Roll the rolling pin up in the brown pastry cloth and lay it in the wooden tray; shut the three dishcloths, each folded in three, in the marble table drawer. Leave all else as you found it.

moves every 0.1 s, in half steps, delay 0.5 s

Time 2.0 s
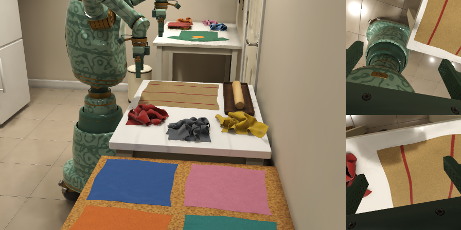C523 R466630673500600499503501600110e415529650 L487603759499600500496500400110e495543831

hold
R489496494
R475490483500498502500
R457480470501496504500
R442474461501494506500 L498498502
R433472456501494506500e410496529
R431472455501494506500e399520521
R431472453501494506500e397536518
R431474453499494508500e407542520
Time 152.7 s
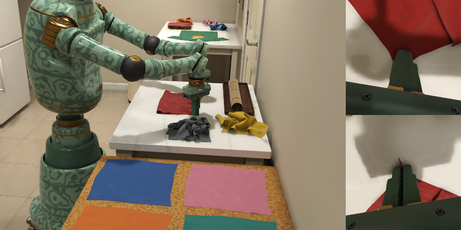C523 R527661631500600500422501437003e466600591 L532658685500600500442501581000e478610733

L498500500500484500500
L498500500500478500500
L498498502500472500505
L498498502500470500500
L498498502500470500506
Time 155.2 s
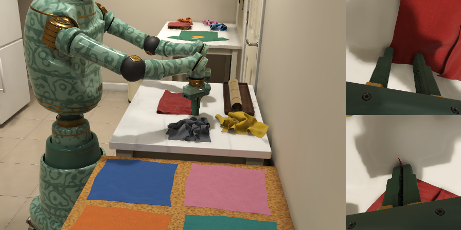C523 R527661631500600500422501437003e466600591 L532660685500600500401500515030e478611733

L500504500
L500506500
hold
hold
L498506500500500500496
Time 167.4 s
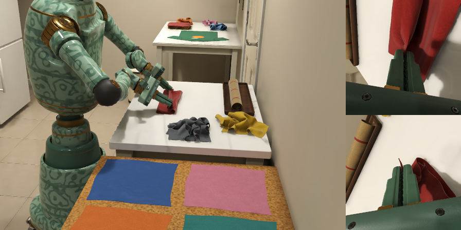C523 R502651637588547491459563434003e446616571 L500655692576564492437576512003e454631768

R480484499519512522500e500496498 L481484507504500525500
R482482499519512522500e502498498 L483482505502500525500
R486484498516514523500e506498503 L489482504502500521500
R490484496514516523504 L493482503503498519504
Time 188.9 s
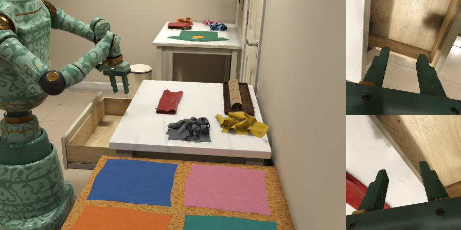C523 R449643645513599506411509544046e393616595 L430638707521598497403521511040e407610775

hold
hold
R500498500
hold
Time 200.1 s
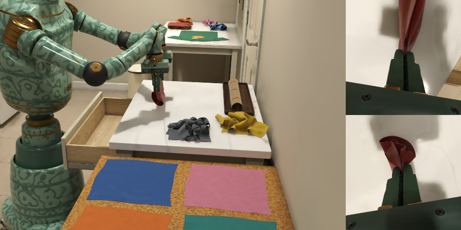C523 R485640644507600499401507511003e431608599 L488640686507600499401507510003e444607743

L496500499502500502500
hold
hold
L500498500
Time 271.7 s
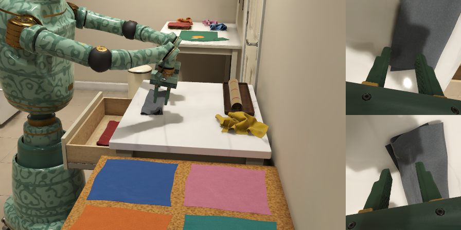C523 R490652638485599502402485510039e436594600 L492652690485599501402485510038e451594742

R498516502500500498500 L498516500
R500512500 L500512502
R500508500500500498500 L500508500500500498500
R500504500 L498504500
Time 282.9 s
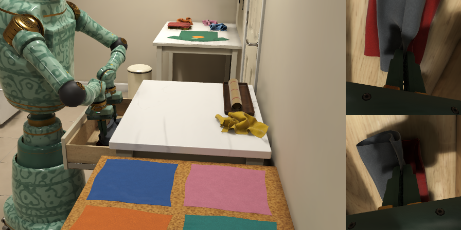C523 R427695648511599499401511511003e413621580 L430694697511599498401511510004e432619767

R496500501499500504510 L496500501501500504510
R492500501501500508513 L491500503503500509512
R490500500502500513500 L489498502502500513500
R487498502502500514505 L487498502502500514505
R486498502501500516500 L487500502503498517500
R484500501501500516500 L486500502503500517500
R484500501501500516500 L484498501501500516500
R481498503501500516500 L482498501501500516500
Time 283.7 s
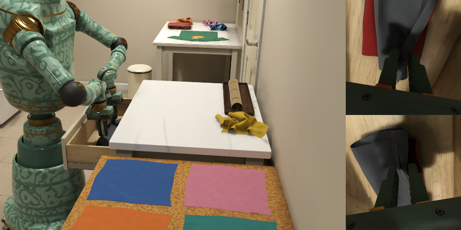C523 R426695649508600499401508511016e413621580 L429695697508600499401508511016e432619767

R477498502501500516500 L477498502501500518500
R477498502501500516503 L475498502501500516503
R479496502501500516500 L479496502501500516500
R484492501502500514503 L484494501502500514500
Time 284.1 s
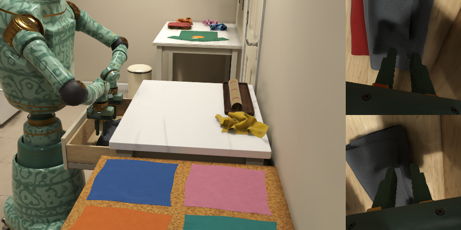C523 R423695649496600500401496511021e414620580 L427695697496600501401496510021e433618766

R492484501501500506500 L492484501501500506500
R498476500500500498500 L496474499500500498500
R500468500499500494500 L500468500499500494500
R500462500499500492500 L500464500499500492503
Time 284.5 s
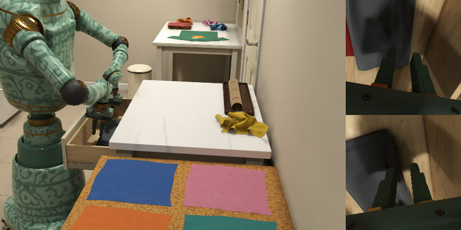C523 R419694649483599501402483511023e415620581 L422694698483599502402483510024e434618766

R502464500499500492500 L502464498499500492500
R504466499499500492503 L506466499499500492500
R507468497499500492500 L508468499500500490500
R508470499499500492500 L508468499500500490500
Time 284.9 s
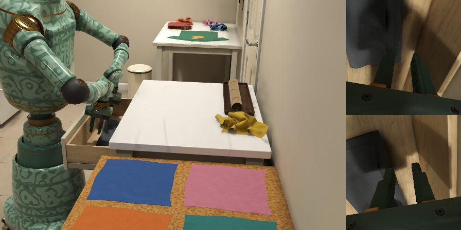C523 R417691650478598502403478510026e416618580 L420691698478597503403478510024e435616766

R512470500498498489500 L513468498499500492500
R514468498498498489500 L514470498499500492503
R516470499499500492500 L517470497497500491500
R519470497499500492500 L519470497498500489500
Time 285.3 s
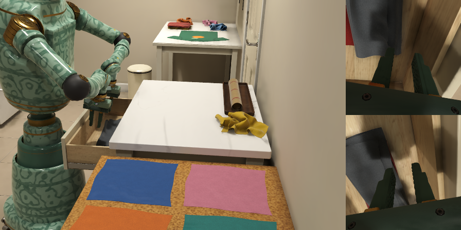C523 R418683650485599502402484511029e418614578 L421683698484599502402484510027e437612767

R519472497499500492500 L519472497499500492500
R518476499499500492500 L518476499501500494500
R514482498499500494500 L514480498501500494500
R510488500499500496500 L511486498499500496500
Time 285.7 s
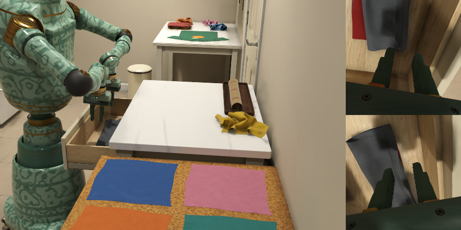C523 R420676649492600501401492510029e420610578 L424676698491600501401491510030e439608768

R506492499
L500498500500500498500
hold
hold
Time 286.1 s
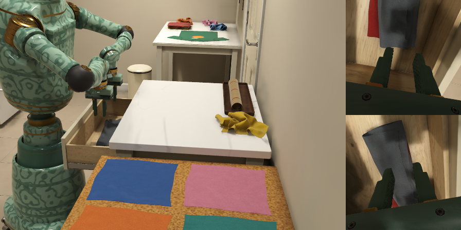C523 R424670649498600500401498510029e422605577 L428670697497600501401497510030e441604768

R502474500 L502472500
R506444499498500498500 L506442499498500498500
R511420498499500494500 L511420498499500494500
R514414498499500494500 L514414498499498494500
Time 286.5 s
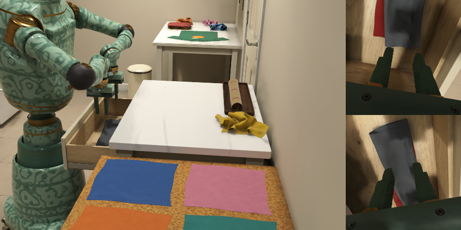C523 R426669649500600500401500510029e423604577 L429669697500600500401500510030e441603768

R517430497499498494500 L520428500499492494500
R519450497499494494500 L526448501497484493500
R521464496497490495500 L532464504497476493500
R522470492497488495500 L539468507495472493500
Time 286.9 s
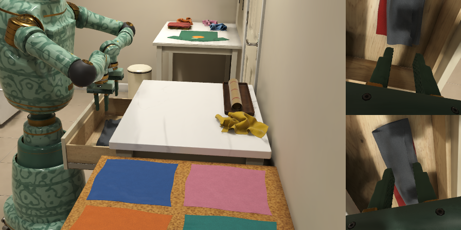C523 R427662649501600500401501510029e425599577 L430662697501600500401501510030e443598768

R522476492497486493500e497492491 L545472512495470493500
R522478490497486493500 L552474515497470493500
R522480488497486493500 L558476518495470493500
R524482488497488493500 L561478521495470493500
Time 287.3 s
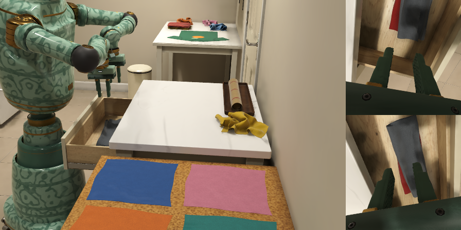C523 R431647648506600500401506508029e428587576 L435647697506600499400506504030e446586768

R524484488497488493500 L561482523495468491500
R525486486499486494500 L563484523495470491500
R523486486499486494500 L565486526497470493500
R521486485497488495500 L563490525497470493500
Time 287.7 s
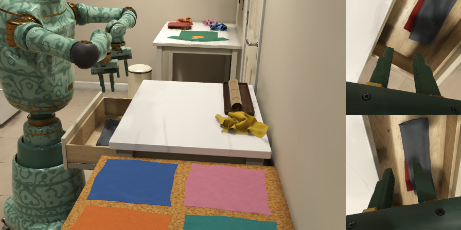C523 R436641646510599498401510498029e428584575 L445641699512599498402511481030e445580772

R521488487497488495500 L562492527495470491500
R518490489497486493500 L560494527495470491500
R516490489497486493500 L558496527493470493500
R516488489497488495500 L557498524491470492500
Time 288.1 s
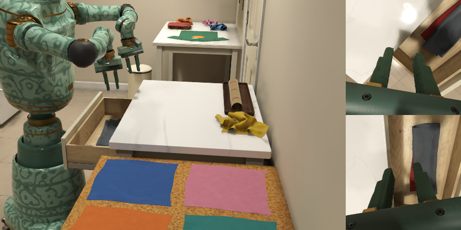C523 R441638643515599498402515487029e426582572 L459637704518598498410515458030e442578777

R516488491495488495500 L556500526492470490500
R514490490495486493500 L556500530492470490500
R514490490495486493500 L555500532490472490500
R514490490495486495500 L556500530490472490500
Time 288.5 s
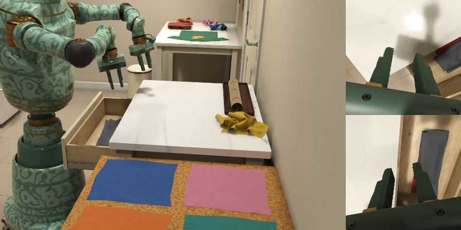C523 R446635640520598498404519477029e424582570 L473635709523597500423518438030e441577780

R514490490495488495500 L557502532491470492500
R514492490495488495500 L557504534491470492500
R512492490495486495500 L555506536490472490500
R512492490497486495500 L554506538490472490500
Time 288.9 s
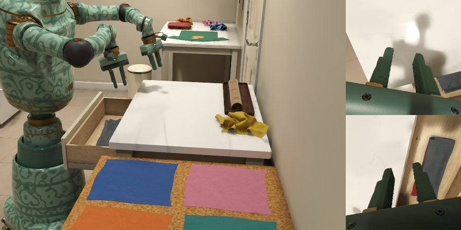C523 R449633638524597497408522467029e423581569 L486635715529596499441517421030e439578781

R512492492497486495500 L556508538492472490500
R510492492495488493500 L556510538492472490500
R510494490495488493500 L558510541489470492500
R510494492495488495500 L557512543489470492500
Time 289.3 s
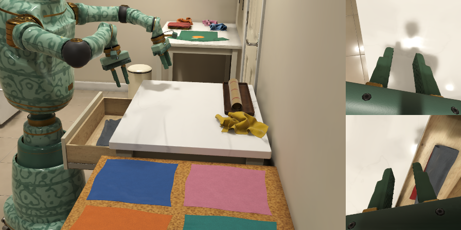C523 R453631636528596496413523457029e423581568 L499636722534594499461514409030e439580782

R507496493497488495500 L552514538492474490500
R507498493497488495500 L547514535494478491500
R505498493496492497500 L534510526495482495500
R503498496498494498500 L523508518497488495500
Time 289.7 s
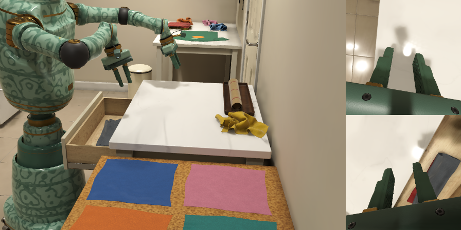C523 R455629634532595496419525447029e421582566 L512638731541591501483509402030e438583782

R500498498 L512504510498494498500
hold
L500498500500500498500
hold
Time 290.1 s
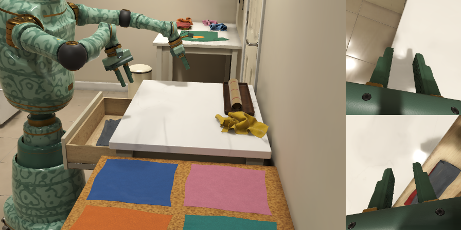C523 R458629632536593496425526439029e420583564 L524641739545589503504502400030e440585779

hold
hold
L498498500 B501494496
B504484490
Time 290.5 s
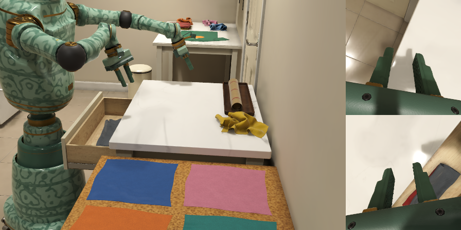C523 R458629631537593496427527437029e419583564 L527643742546589504509500400030e441586778

R499500494500500500500 B507473482
B509464476
B510455470
R498500500 B511447465
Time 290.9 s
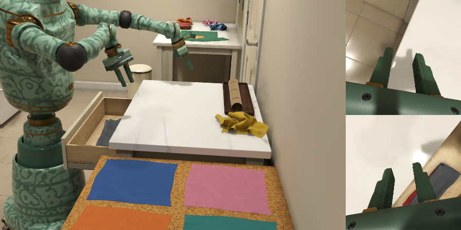C523 R458629631537593496427527437029e419583564 L528643742547588504509500400030e441586778

B512442462
B513439460
B514437458
B513438459
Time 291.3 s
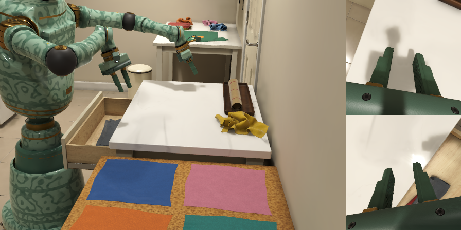C523 R457629611537593494423526441029e414583549 L533643717547588501503500400030e447586762

B512441461
B512445464
B511452468
B509460473
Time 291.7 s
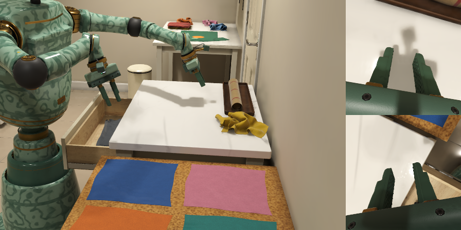C523 R449629572536593489417526451029e401583517 L538643668547588496491500400030e458586725

B507470480
B505481487
B502491494
hold
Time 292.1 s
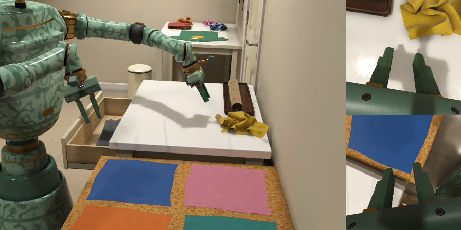C523 R438629534534593485412527461029e383583485 L537642620546588491480500402030e464586684

hold
hold
hold
hold
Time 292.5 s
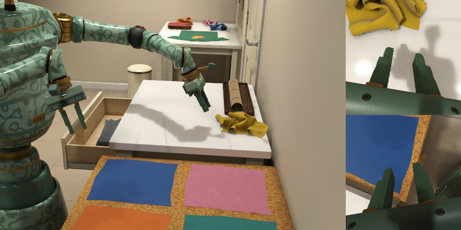C523 R431629518534593484410527466029e372583469 L535642597545588488474501403030e466586663

hold
L507502497
L516508491500498500500
L525514484
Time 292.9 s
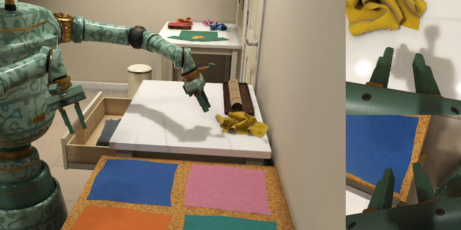C523 R431629518533593483410526466029e371583469 L535643598545588488474500403030e466586662

L529518483500498500497
L529522485
L531524487500496500500
L528524491
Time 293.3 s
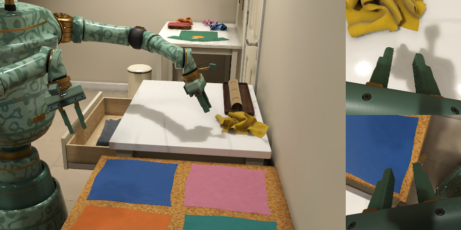C523 R431629518533593483410526466029e371583469 L536643597545588488474500403030e466587661

L525526494498498498500
L523528496498498498500
L521526498500498500500
L514520498500498500500
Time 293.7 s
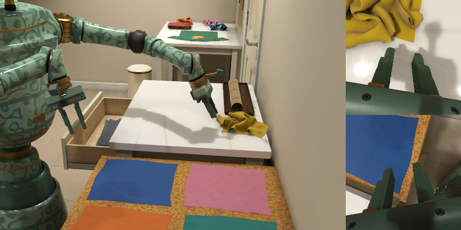C523 R431629518533593483410526466029e371583468 L543648594545589489476500403027e467589652

L508514499
L504506501
hold
hold
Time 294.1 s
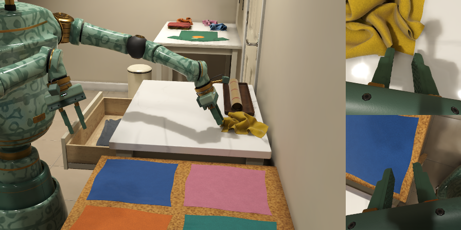C523 R431629518533593483410526466029e371583468 L549654592545588489478500402027e467592643

hold
hold
L498496498500500500497
L499494494500498500491
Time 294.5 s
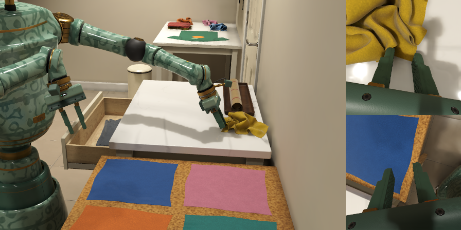C523 R431629518533593483410526466029e371583468 L550657592546588490479500402027e466594637

L497494491
L497494491500500498495
L499496494
L499498496
L501502496
L503506496
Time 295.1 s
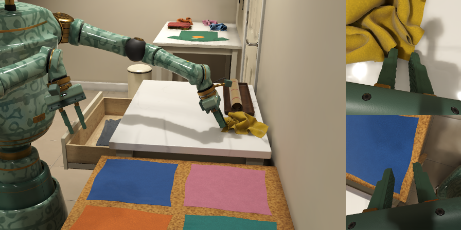C523 R431629518533593483410526466029e371583469 L550656591546588490480500402018e466593636

L504510499
L504510501
L502508500
L502506500500500500506
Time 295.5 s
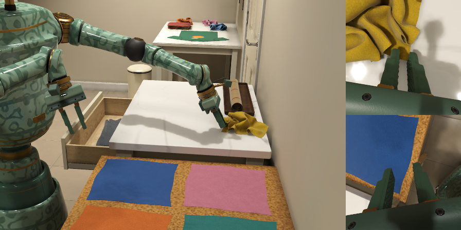C523 R431629518533593483410526466029e371583469 L550656590546588490479500402013e466593636

L503504507
L503502509500500500506
L500500510
L499498508500500500503
